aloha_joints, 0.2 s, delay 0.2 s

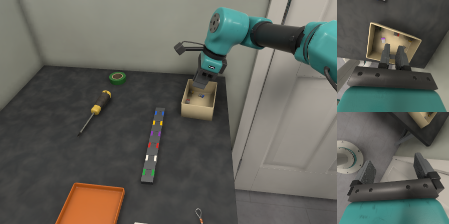R joints -2 11 127 12 16 92, 504 -257 1021, 45 37 -81, 88 -34 33, 94. L joints -30 80 38 -36 67 -105, 816 -132 899, 26 16 -95, 52 -85 0, 17. Camera 513 442 1342, 45 -60 -66, -81 -59 0
[-0.531, 1.396, 0.671, -0.630, 1.173, -1.833, 0.18, -0.037, 0.188, 2.214, 0.213, 0.273, 1.604, 1.00]

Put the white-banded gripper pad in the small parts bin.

[-0.520, 1.433, 0.680, -0.644, 1.131, -1.811, 0.14, -0.037, 0.189, 2.214, 0.214, 0.273, 1.604, 1.00]
